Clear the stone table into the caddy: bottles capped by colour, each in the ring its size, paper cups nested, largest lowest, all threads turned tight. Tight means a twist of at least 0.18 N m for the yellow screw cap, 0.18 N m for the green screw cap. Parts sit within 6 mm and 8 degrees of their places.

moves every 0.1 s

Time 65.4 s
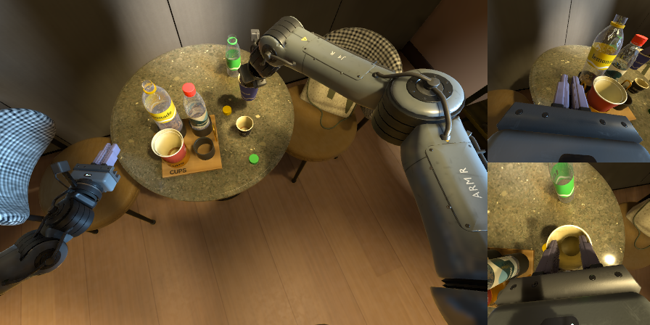C569 R507654381481586547592500538040e573577299 L410648316507530595600499492008e364585201

R477471447499490500500
R474475446499490500500
R470478447499489500500
R466480449499489500500
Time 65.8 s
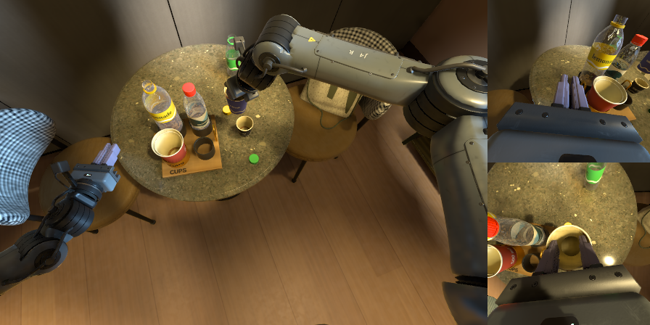C569 R496643358474586543585500552040e581571299 L410648316507530595600499492008e364585201

R460483452499489500500
R453486455499488500500
R448489462500487500500
R444492469500486500500
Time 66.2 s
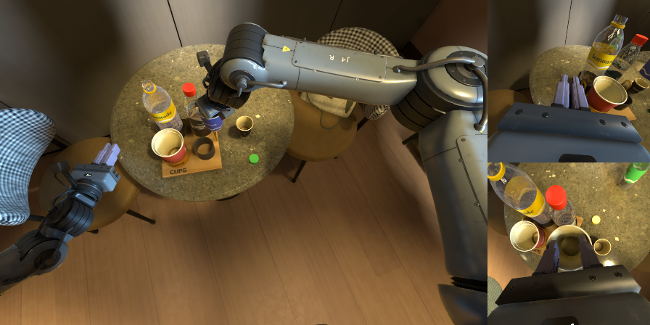C569 R477636339467586538574500567040e571568299 L410648316507530595600500493008e364585201

R440497476499486500500
R438502481500485500500
R445507484500485500500
R456510487500486500500
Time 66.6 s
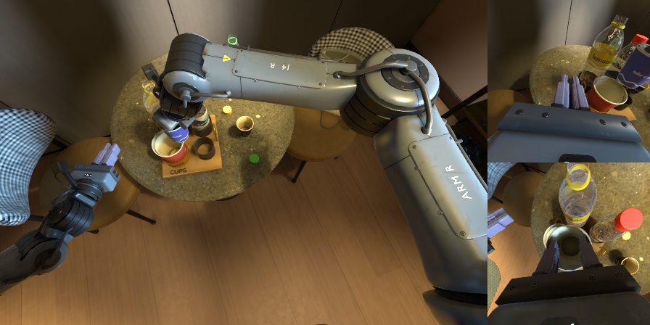C569 R451636330460587529558500582040e551568297 L410648316507530595600500493008e364585201

R472508492500489500500
R487505495500494500500
R496503498500497501500
hold
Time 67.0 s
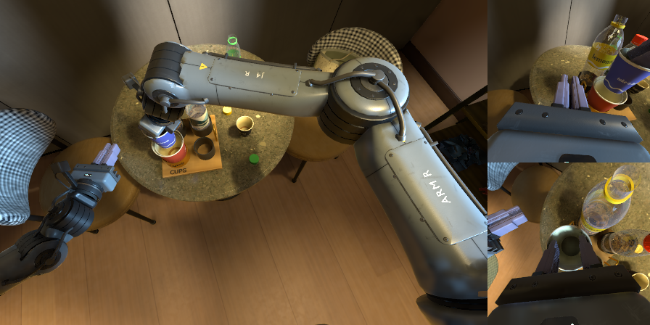C569 R443639327457587524548500587040e544570296 L410648316507530595600500493008e364585201

R500500500500500500500
R500500500
hold
hold
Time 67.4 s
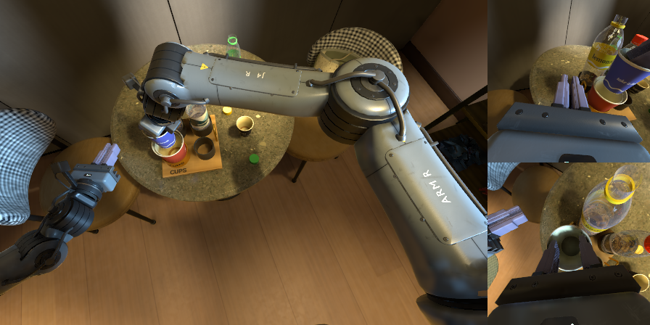C569 R442639327456587524548500588040e545570296 L410648316507530595600500493008e364585201

R500506500
R500512499
R500521499
R500527500
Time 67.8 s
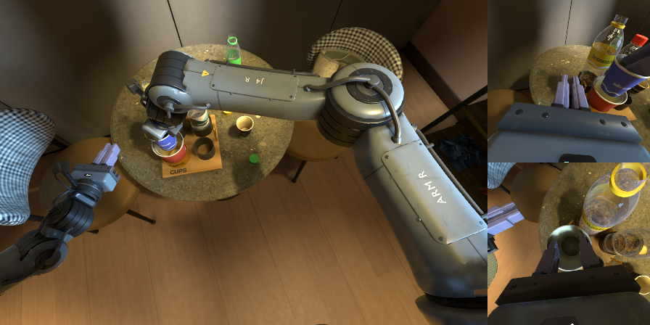C569 R442644327456587524548500588040e544573296 L410648316507530595600500493008e364585201

R500531500
R500531500
R500531500
R500529500
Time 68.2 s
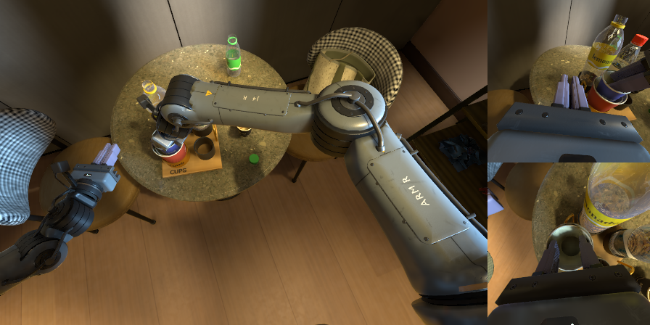C569 R442658327457587524548500588040e543580295 L410648316507530595600500493008e364585201

R500524500
R500518500500500500490
R500511500500500500490
R500507500500500500490
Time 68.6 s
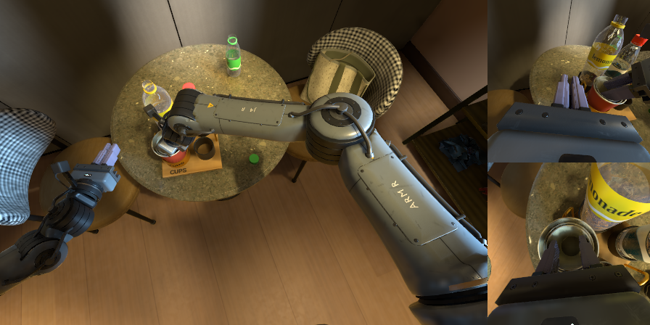C569 R442667327457587524548500588040e542585294 L410648316507530595600500493008e364585201

hold
hold
R500501500500500500494
R500500500
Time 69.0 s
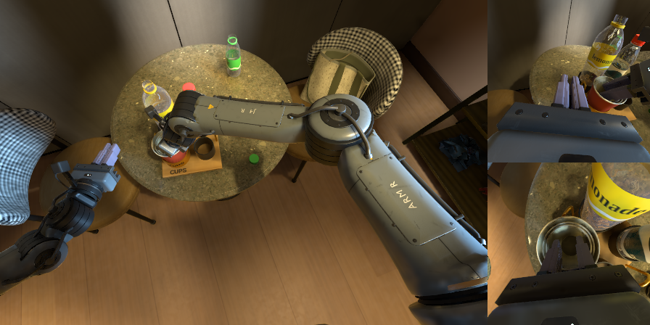C569 R442668327457587524548500588030e542585293 L410648316507530595600500493008e364585201

hold
hold
hold
hold
hold
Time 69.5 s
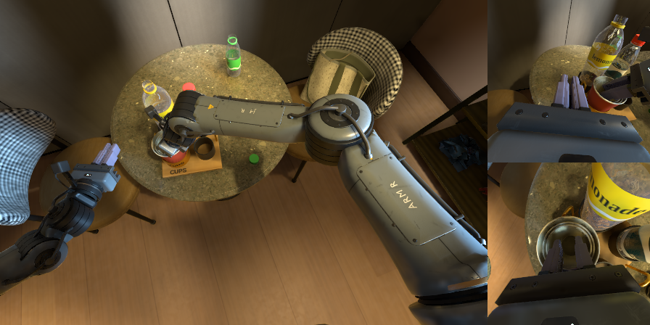C569 R442667327457587524548500588027e542585294 L410648316507530595600500492008e364585201

R500496500
R500491500
R500484500
R502478499500500500540 L501500501
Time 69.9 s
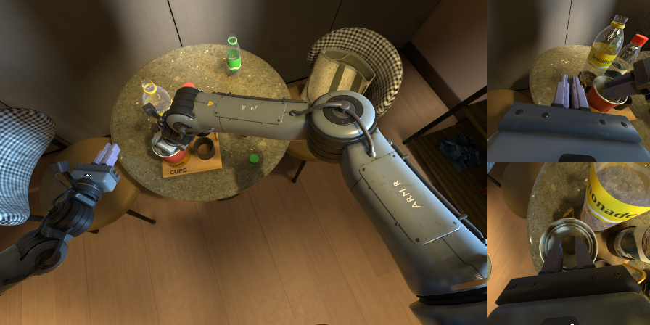C569 R443663327457587524548500588027e543583294 L410648316507530595600500492008e364585201

R508476498500500500540 L506500504
R519477497500500500540 L513501507499501500500
R537480494500500500540 L524503513496502501500
R553482490500500500534 L535505518493503502500
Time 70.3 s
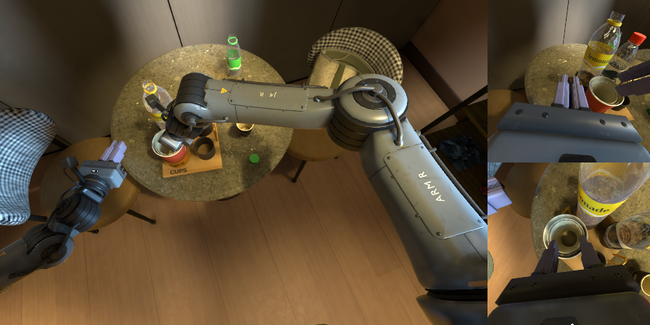C569 R451653325456587524548500588049e554578298 L416648320509533594600500491008e365587206

R561485489 L548506521489505503500e508504537
R562487489 L555506521485506504500e512501546
R561489489 L558505519484507505500e517499552
R562489489 L559505516483507505500e523497557
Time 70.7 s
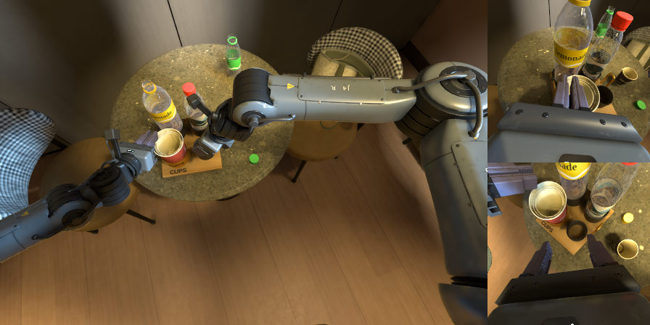C569 R475647321456586525548499588069e582574298 L436650328513549586599503483008e371588225

R563489489 L559505513483507505500e532496561
R563489489 L559505512483507506500
R562489489 L559506512482507506500
R560488490 L558507513482507506500
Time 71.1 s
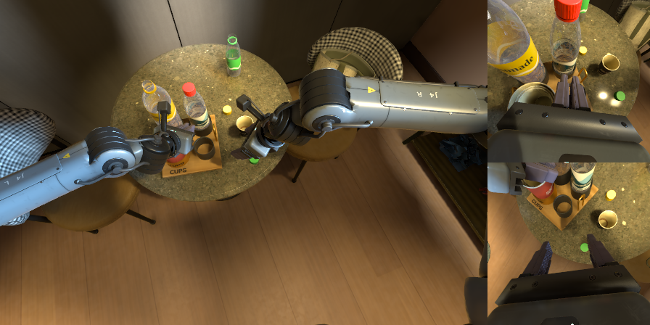C569 R506641315456586525548499588069e609571290 L466653335517572567595505470008e388586252

R554488491 L557510515481507506500
R545490492 L555512518481508505500
R530493494e526493478 L547514519483507505500e569490537
R516496497 L539514520484507505500e570487529
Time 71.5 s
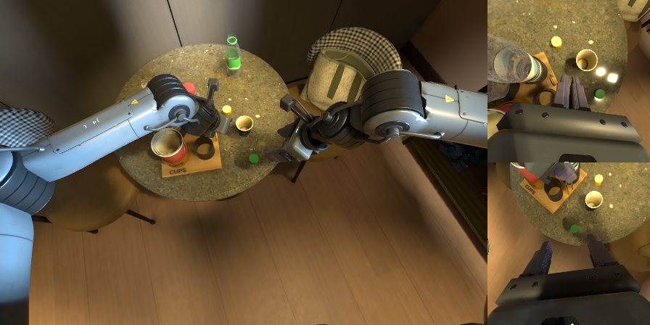C569 R526637312456587524548499588069e627569277 L490658342517589543591502459008e417583272

R509498499 L534514521486506504500e572491522
L531515522491504503500
L526515519495502502500
L516511512
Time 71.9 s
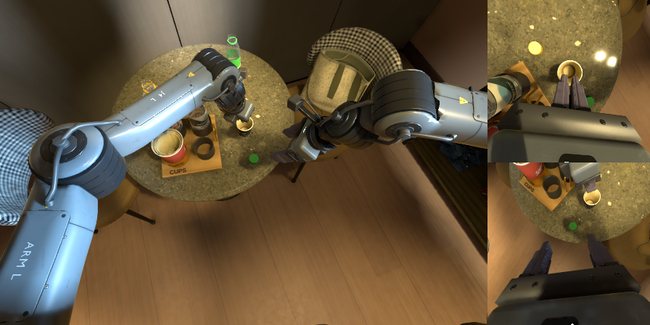C569 R528636311457587524548500588069e629568275 L504664351515595527588500452008e446582278

L507506507
hold
hold
hold
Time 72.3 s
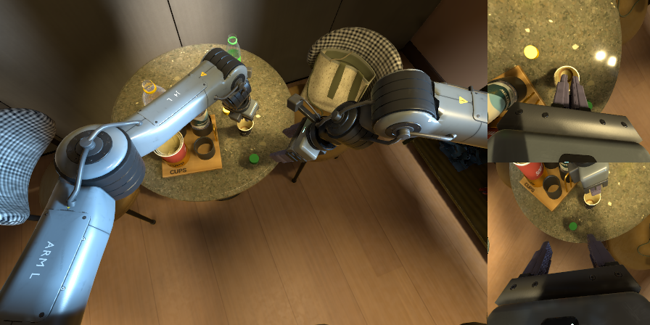C569 R528636311456587524548500588069e629568275 L506666353515595527588500452008e451582278

L499505500
L499512500
L499519500
L500523500
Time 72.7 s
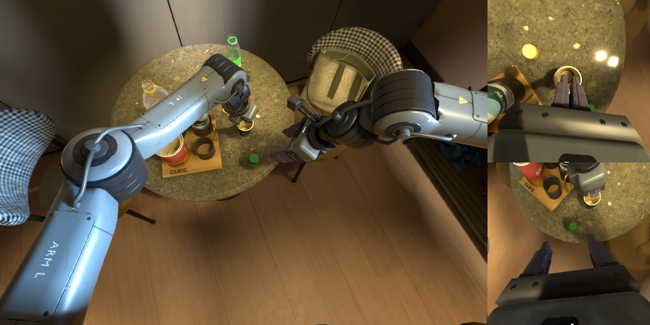C569 R528636311456587524548500588069e629568275 L505671353515595527588500453008e452585278

L500522500
L500519500500500500515
L500513500
L500507500
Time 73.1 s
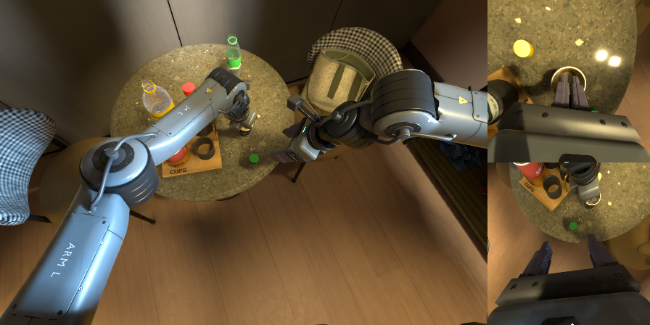C569 R528636311456587524548500588069e629568275 L505679353515595527588500453008e455589276

L500503500
hold
hold
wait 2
L500496500
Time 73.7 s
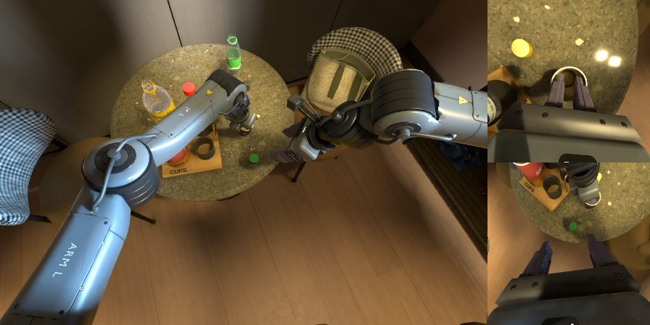C569 R528636311456587524548500588069e629568275 L505679353515595527588500453021e455590276

L500491500
R500499500 L498483499
L495476496
L485465489500501500500
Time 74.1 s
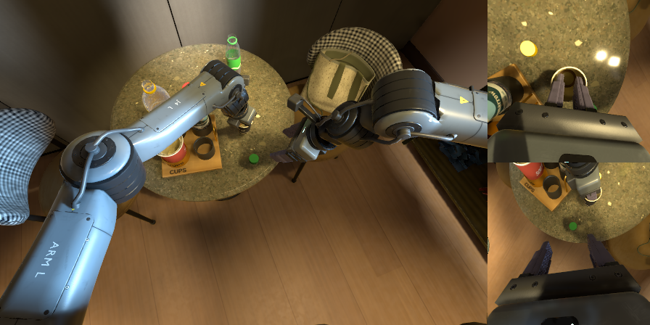C569 R528636311456587524548500588069e629568275 L504671351515595527588500452021e450586277

L475457481
L468456476499502500500
L464459473499502500500
L461463471499502500500
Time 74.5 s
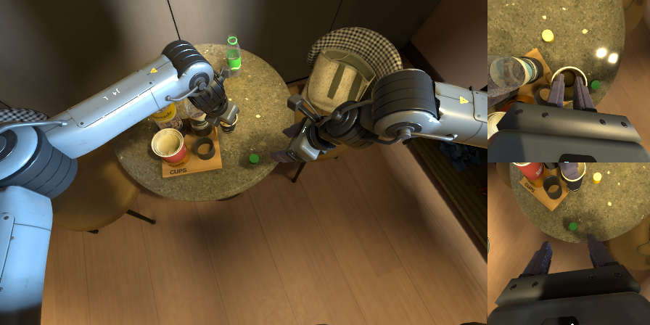C569 R528636311456587524548500588069e629568275 L489652341516595527587500450021e426577276

L457468472499503500500
L451475475500503500500e448483478
Re500500499 L446483478500503500500e450481474
L442493482499503500500e455487471
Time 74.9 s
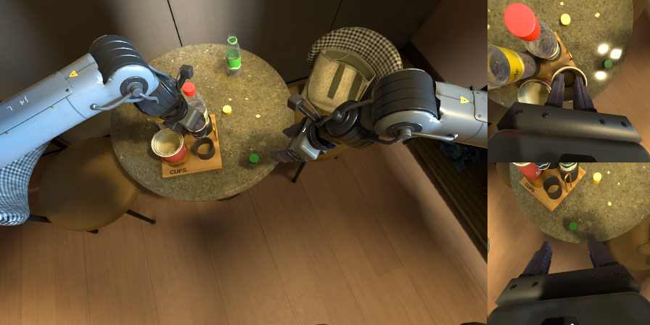C569 R528636311456587524548500588069e629568275 L467642330517595527584501446021e403569266

L443502488499503500500e459499471
L449508493499503500500e467502474
L458511494499502500500e476504479
L473507497
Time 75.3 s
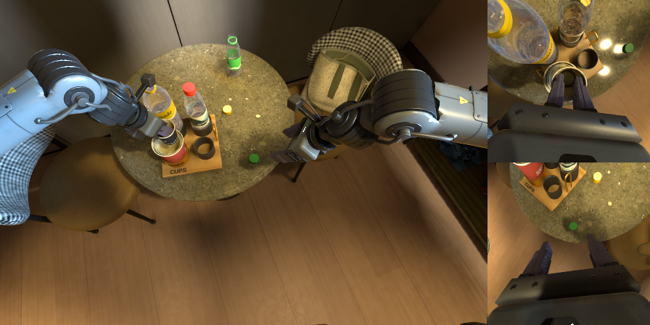C569 R528636311456587524548500588069e629568275 L446645327518595526583500444021e388569255

L486504498
L495502499
hold
hold
hold
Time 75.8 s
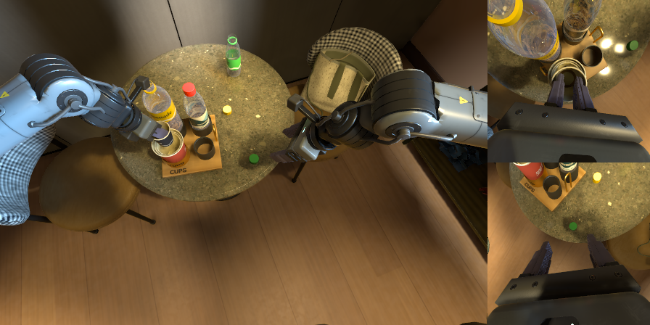C569 R528636311456587524548500588069e629568275 L444646327517595525583500444021e386570253

L501507501
L501516501
L501526500
L500533500
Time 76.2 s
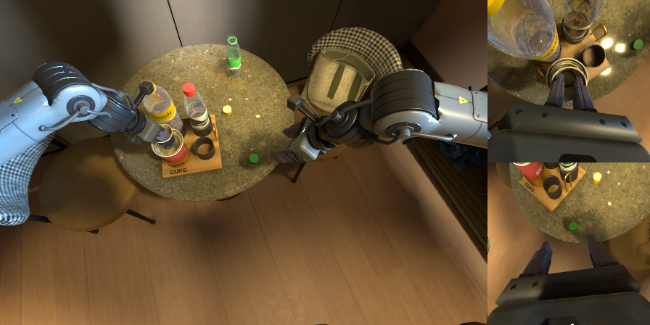C569 R528636311456587524548500588069e629568275 L444652327517595525582500443021e387573253

L500537500
L500535499
L500530500
L500524500500501500490
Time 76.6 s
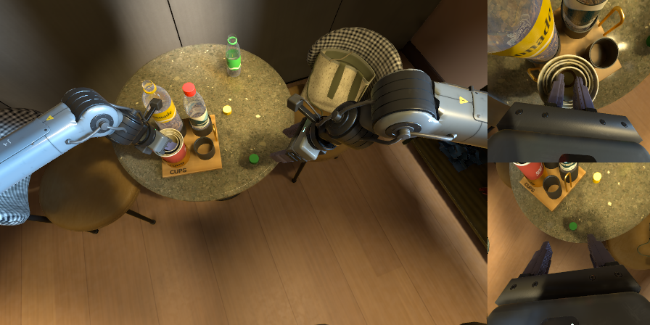C569 R528636311456587524548500588069e629568275 L444668327517595525583500444021e388581254

L499516500500500500490
L500509500501500500490
L500504500
L500501500500500500500
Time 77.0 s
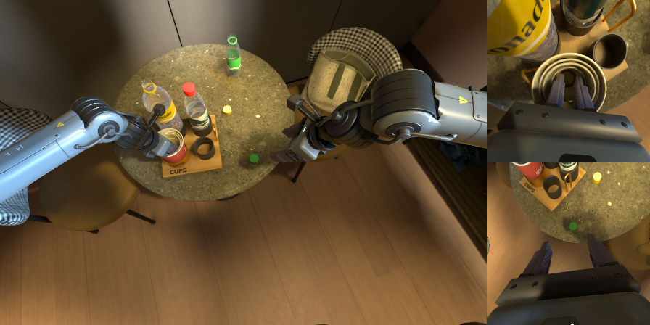C569 R528636311456587524548500588069e629568275 L444672327517595526582500443014e389583254

L500501500500500500495
hold
hold
hold
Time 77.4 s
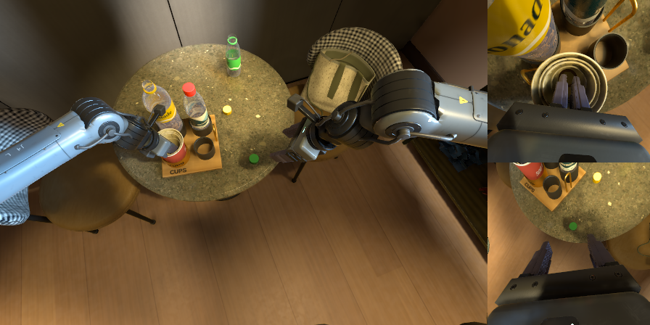C569 R528636311456587524548500588069e629568275 L444673327517595526582500443009e389583254

hold
hold
hold
L500496500
L500492500
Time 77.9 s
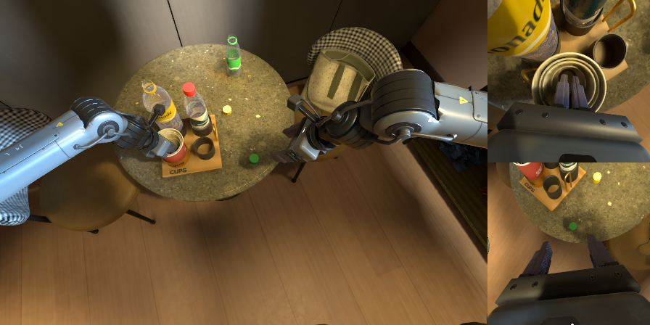C569 R528636311456587524548500588069e629568275 L444672327517595526582500443008e389583254

L500486500
L500481500
L500475500
L500471499499500500540
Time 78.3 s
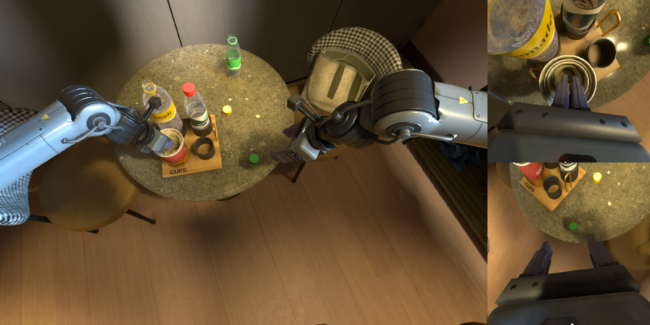C569 R528636311456587524548500588069e629568275 L444662327517595526582500443008e387579253

L502465494500500500540
L503462487500500500540
L503464482500500500540e491481492
L503469480499500500540
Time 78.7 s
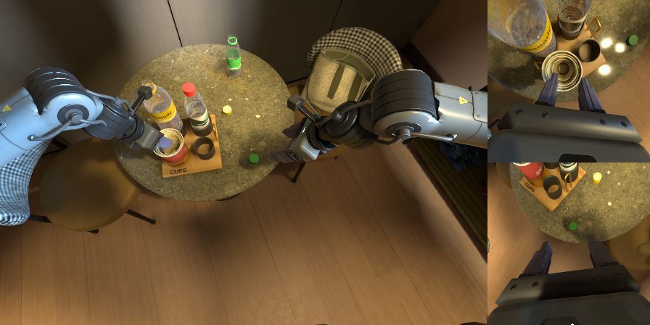C569 R528636311456587524548500588069e629568275 L445646321517595526582501443047e384572250

L502479485499500500540
L501489491500500500537
L501495496
hold
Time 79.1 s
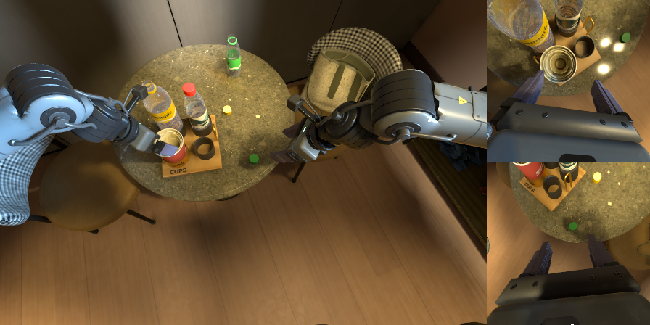C569 R528636311456587524548500588069e629568275 L446642317517595526582500443091e382569248

R500500500 L500500500
hold
B500500501
B500500507
B500500517
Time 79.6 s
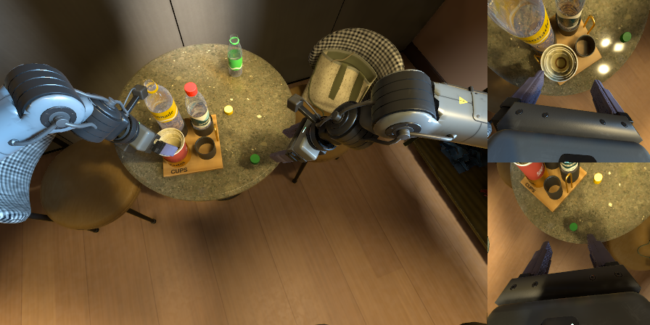C569 R528636311457587524548500588069e629568274 L446642317517595526582500443091e382569249

B500500529
B500500541
B500500551
B500500559
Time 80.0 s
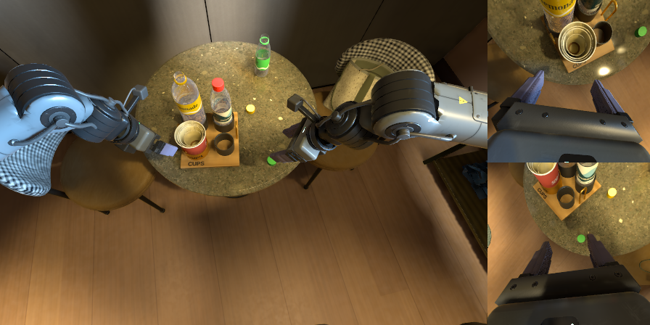C569 R528636311456587524548500588069e631568272 L446642317517595526582500443091e383569251

B500500566
B500500571
B500500575
B500500575
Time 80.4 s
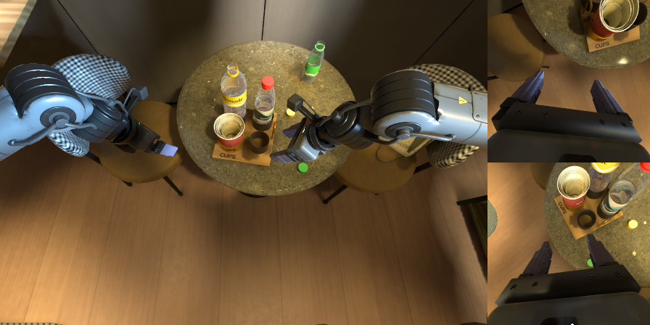C569 R528636311456587524548500588069e631568271 L446642317517595526582500443091e384569252

B500500574
B500500570
B500500565
B500500558
